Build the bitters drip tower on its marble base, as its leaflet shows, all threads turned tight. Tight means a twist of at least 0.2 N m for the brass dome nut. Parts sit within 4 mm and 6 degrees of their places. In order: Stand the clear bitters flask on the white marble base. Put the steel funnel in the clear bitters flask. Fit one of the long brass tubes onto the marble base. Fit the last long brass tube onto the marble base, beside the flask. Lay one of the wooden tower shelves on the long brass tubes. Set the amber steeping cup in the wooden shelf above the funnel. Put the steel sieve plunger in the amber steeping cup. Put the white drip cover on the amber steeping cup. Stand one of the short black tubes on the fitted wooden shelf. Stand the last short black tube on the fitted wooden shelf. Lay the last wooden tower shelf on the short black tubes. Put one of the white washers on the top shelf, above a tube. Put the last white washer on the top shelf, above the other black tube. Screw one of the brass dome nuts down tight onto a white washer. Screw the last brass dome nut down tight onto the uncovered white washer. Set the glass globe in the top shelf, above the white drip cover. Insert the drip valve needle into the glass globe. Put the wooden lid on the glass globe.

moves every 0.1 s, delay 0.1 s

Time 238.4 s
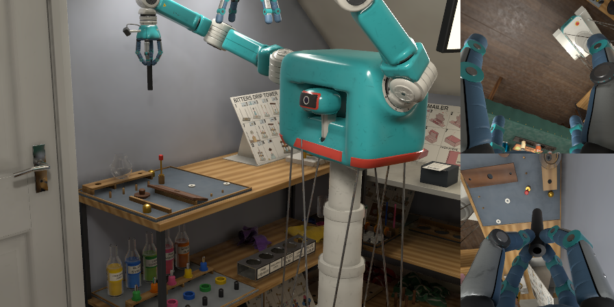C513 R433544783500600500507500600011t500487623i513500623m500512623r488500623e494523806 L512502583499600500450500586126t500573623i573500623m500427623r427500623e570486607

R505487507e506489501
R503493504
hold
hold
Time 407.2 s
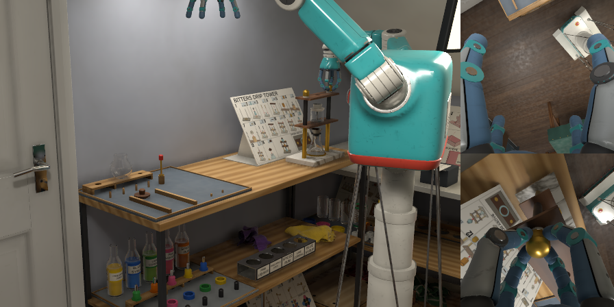C513 R608581888500600500450500413019t500484623i518500623m500517623r484500623e659531837 L490502685499600501537500593126t500573623i573500623m500427623r427500623e544486654

R503498499499556500500
R503498499499556500500
R503498499500556500500t500513493i481499490r517499490
R502498499500556499500t500506497i491500496m500491496r509500496
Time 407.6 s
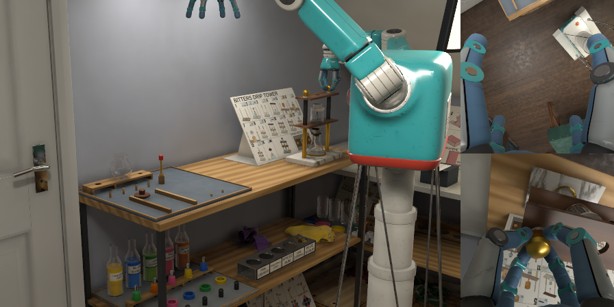C513 R608581888500600500402500479019t500484623i518500624m500517624r484500623e659531837 L490502685499600501537500593126t500573623i573500623m500427623r427500623e544486654

R502498499499556500500t500499500i499500500m500500501r499500500
R502498499499542500500t500498500i501500500m500501500r498500500
R502499499500519500500t500497500i502500500m500503500r497500500
R501499499t500496500i503500500m500503499r497500500
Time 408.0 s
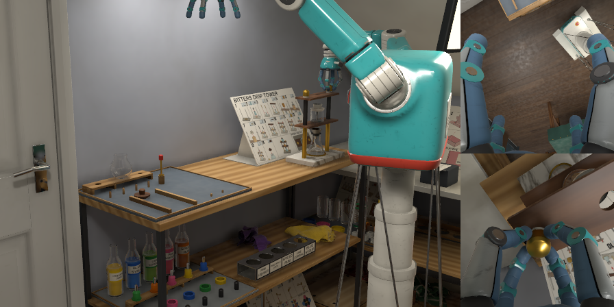C513 R608581888500600499411501545024t500482624i519500624m500520625r482500624e659531837 L490502685499600501537500593126t500573623i573500623m500427623r427500623e544486654

Rt500495500i505500500m500504499r495500500
Ri503500500
R501499500500499500500i502500499m500501499
R501499500500483500500i500500499
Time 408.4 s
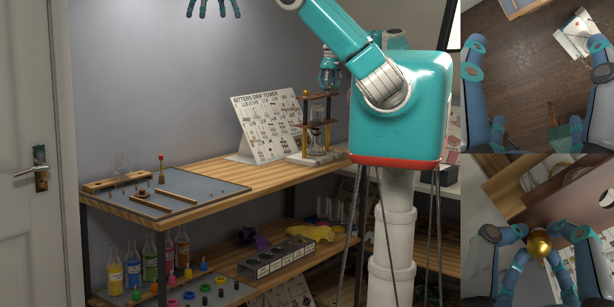C513 R608581888500600499411501546032t500477624i523500624m500523623r478500624e659531837 L490502685499600501537500593126t500573623i573500623m500427623r427500623e544486654

R500499499500461500500e500498499
R500499499500448500500
R501498500500445500500
R501499500500444500500
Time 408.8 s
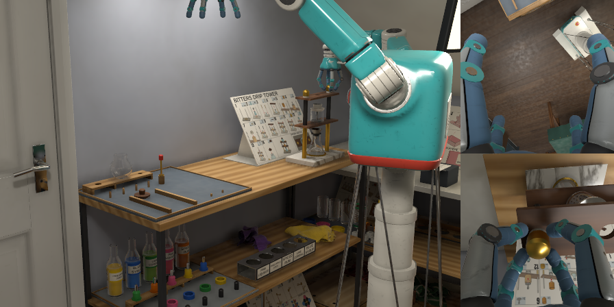C513 R608581888501600499401501489032t500477624i523500623m500523623r477500624e659531837 L490502685499600501537500593126t500573623i573500623m500427623r427500623e544486654

R501499500500444500500
R501499499500444500500
R500498499500444500500
R500498500501444501500
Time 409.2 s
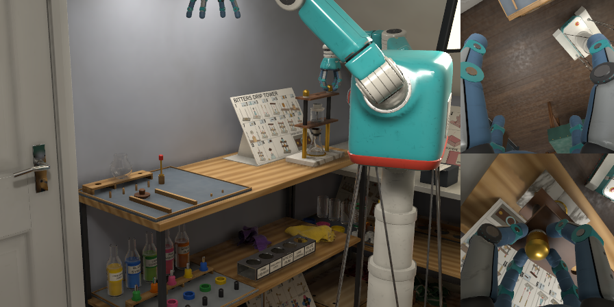C513 R608581888501600500441501419032t500477624i523500623m500523623r477500624e659531837 L490502685499600501537500593126t500573623i573500623m500427623r427500623e544486654

R501499500500444501500
R502499499500445500500
R501499499500445500500
R500498500501444500500
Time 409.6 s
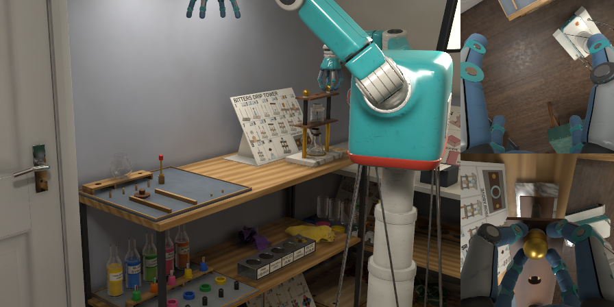C513 R608581888501600500520500402032t500477624i523500623m500523623r477500624e660531837 L490502685499600501537500593126t500573623i573500623m500427623r427500623e544486654

R500498500501444500500
R501499500500444500500
R502499499500444500500e502498499
R501499499500444500500
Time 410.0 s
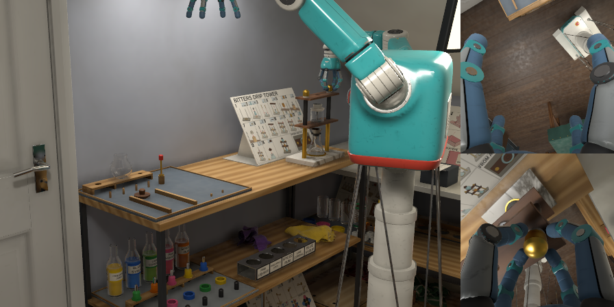C513 R608581888500600501586500450032t500477624i523500623m500523623r477500624e660532837 L490502685499600501537500593126t500573623i573500623m500427623r427500623e544486654

R501498500500444500500
R501499500500444500500
R501499500500445500500
R500499499500444500500
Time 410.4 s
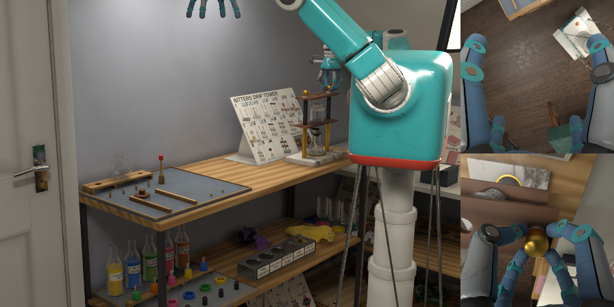C513 R608581888500600500595500530032t500477624i523500623m500523623r477500624e660532837 L490502685499600501537500593126t500573623i573500623m500427623r427500623e544486654

R500498499500444500500
R501498500500444501500
R501499500500444501500
R501499500501444500500
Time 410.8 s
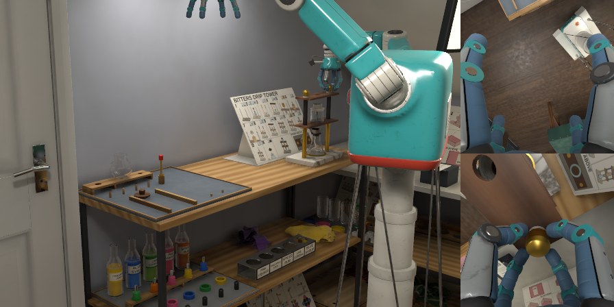C513 R608581888499600499542501591032t500477624i523500623m500523623r477500624e660532837 L490502685499600501537500593126t500573623i573500623m500427623r427500623e544486654

R501499500501444500500t500503499i499500500m500499500r503500499e499498500
R501499500500444500500t500506499i495500500m500496500r506500499
R501498500500445500500
R500499499500461500500t500505500i495500500m500496500r505500500
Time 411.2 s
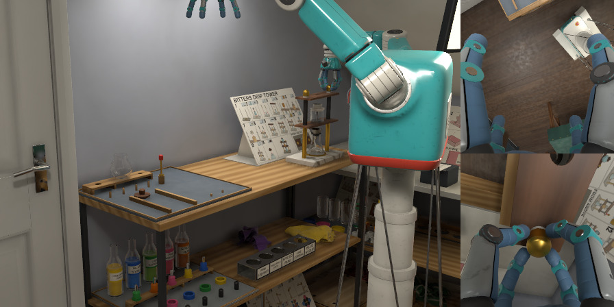C513 R608581888500600499460501592027t500481623i521500623m500521623r480500623e660532837 L490502685499600501537500593126t500573623i573500623m500427623r427500623e544486654

R501499499500484500500t500504500i500500499m500496500r504500500
R501499500500513500500t500499500m500496500r504500500
R501498500500539500500t500502499i494500498m500496498r504500498
R501499500500552500500t500507497i486500495m500489495r510500495
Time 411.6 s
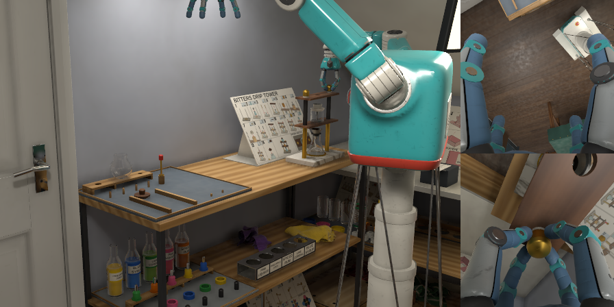C513 R608581888500600499454501589023t500482623i520500623m500519624r484500623e659532837 L490502685499600501537500593126t500573623i573500623m500427623r427500623e544486654

R501499499500555500500t500510496i485500494m500488494r511500494
R501498499500556500500
R501498500500556500500
R501498500500556500500t500508496
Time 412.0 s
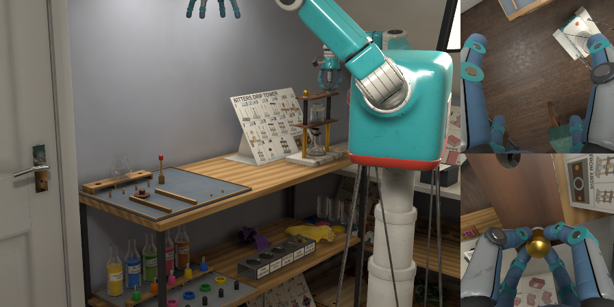C513 R608581887499600500533501594020t500484623i518500623m500518623r484500623e660532837 L490502685499600501537500593126t500573623i573500623m500427623r427500623e544486654

R501498500500556500500r511500494
R502498501500557500500t500510495i485500493m500487493r513500493
R502498501500557500500t500511494i483500492m500485492r515500492
R502498501500556500500t500512493i482500491m501484491r516500491
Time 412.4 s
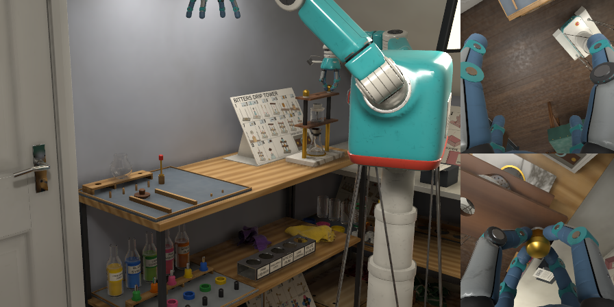C513 R608581887499600500592500538020t500483623i518500623m500517622r484500623e660532837 L490502685499600501537500593126t500573623i573500623m500427623r427500623e544486654

R502498501500556500500m501485492
R502498501500556500500
R503498501500556500500t500512494i483499492r516499491e500495499
R503498500500556500500
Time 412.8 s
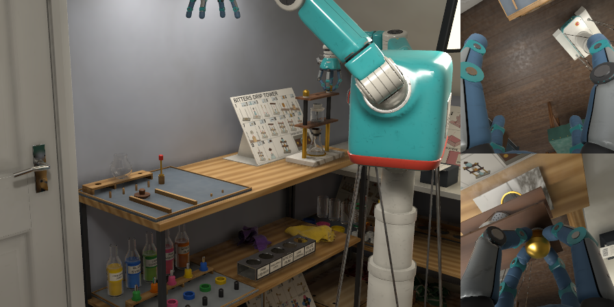C513 R608582888500600500590501457020t500484622i517500623m500517622r484500622e660532837 L490502685499600501537500593126t500573623i573500623m500427623r427500623e544486654

R503498500500556500500
R503498500500556499500
R503498500500556499500
R503498500500556500500
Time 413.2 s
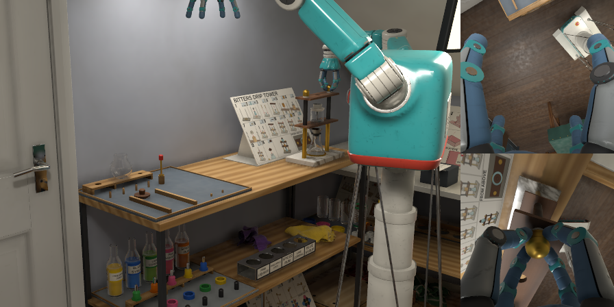C513 R608582888500600501529500404020t500484622i517500623m500517622r484500622e660531837 L490502685499600501537500593126t500573623i573500623m500427623r427500623e545486654

R503498500500556500500
R503498500500556500500
R503498499499556500500
R503498499499556500500i483499492r517499491
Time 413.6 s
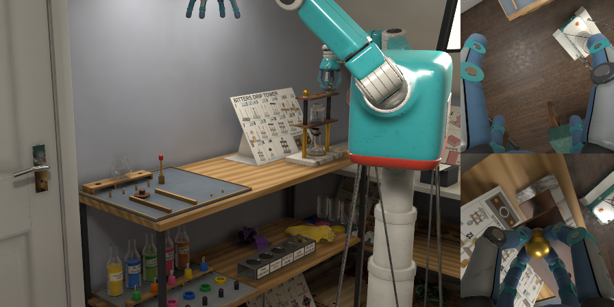C513 R608582888501600501449501414020t500484622i517500623m500517622r484500622e659531837 L490502685499600501537500593126t500573623i573500623m500427623r427500623e545486654

R503498499500556500500i483499492r517499491
R503498499500556500500i483499492r517499491
R503498499499557500500t500511495i485499493m500486493r515499492
R502498499499556500500t500505498i493499497m500493497r507499497
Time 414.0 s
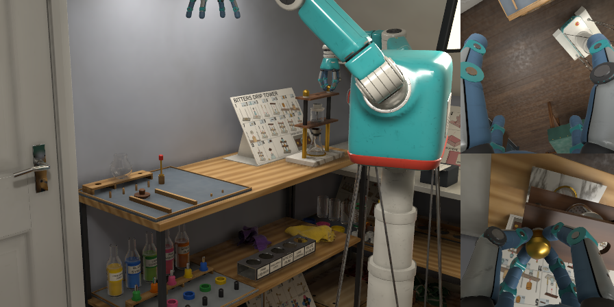C513 R608582888500600500402500481020t500484622i517500623m500517622r484500622e659531837 L490502685499600501537500593126t500573623i573500623m500427623r427500623e544486654

R502498499500555500500t500499500i501500500m500501500r499500500
R502498499500539500500t500498500i502500500m500502500r498500500
R502498499500517500500t500497500i502500500m500502500r497500500
R501499499500504500500t500497500i503500500m500502500r497500500
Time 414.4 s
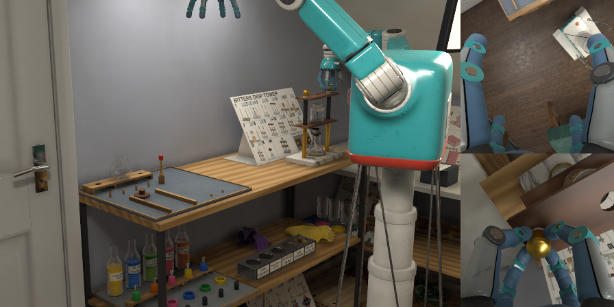C513 R608581888500600499411500545024t500482623i520500623m500520623r482500623e659531837 L490502685499600501537500593126t500573623i573500623m500427623r427500623e544486654

hold
R501499500500499500500
R501498500500483500500
R500498499500461500500t500499500r499500500
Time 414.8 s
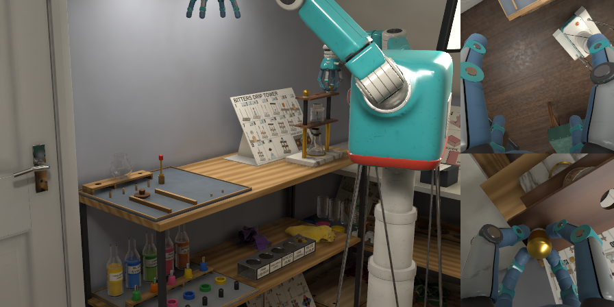C513 R609581888500600499410501543028t500480623i522500623m500522623r480500623e659531837 L490502685499600501537500593126t500573623i573500623m500427623r427500623e544486654

R500499499500448500500r499500500
R501499500500445500500t500498500r498500500
R500499500500444500500m500501500
R500499499500444500500e500497499 L501499499
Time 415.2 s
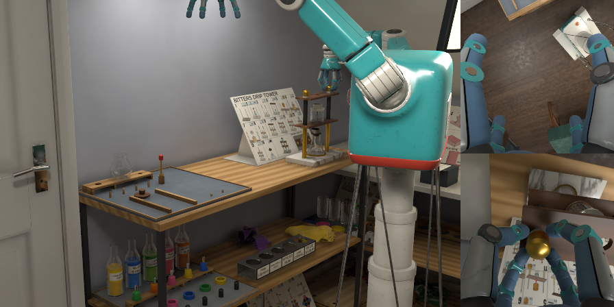C513 R608581888501600499405501469030t500478623i522500623m500522623r478500623e659531837 L490502685499600501537500593126t500573623i573500623m500427623r427500623e544486654

R500499499501444500500
R502498500501444500500
R501498500500444500500
R500499500500445500500
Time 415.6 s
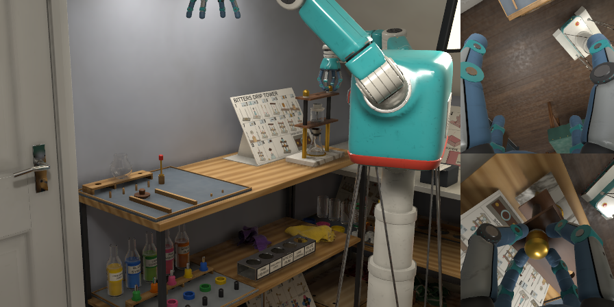C513 R608581888501600501460501409031t500478623i522500623m500522623r478500623e659531837 L490502685499600501537500593126t500573623i573500623m500427623r427500623e545486654

R500499499500444500500
R501498499500444500500
R501498500500444500500
R501499500500444500500
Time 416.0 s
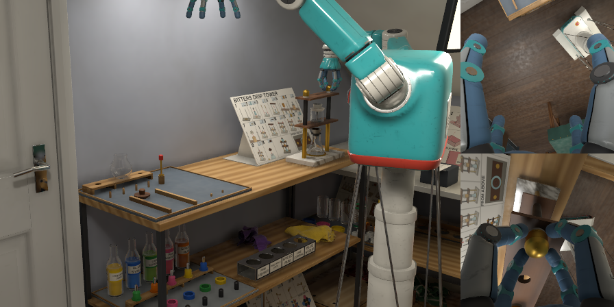C513 R608581888501600501540500409031t500477623i522500623m500522623r478500623e659531837 L490502685499600501537500593126t500573623i573500623m500427623r427500623e545486654

R501499500500444500500
R501499499501445500500
R501499499500445501500
R501498500500444500500
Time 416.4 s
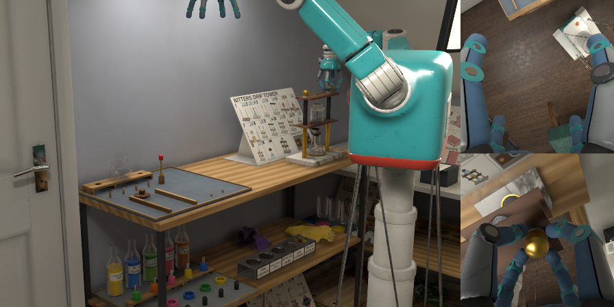C513 R608581888500600501595500468031t500477623i522500623m500522623r478500623e660531837 L490502685499600501537500593126t500573623i573500623m500427623r427500623e545486654

R501498500500444500500
R501499500500444500500
R501499499500444500500
R501499499500444500500
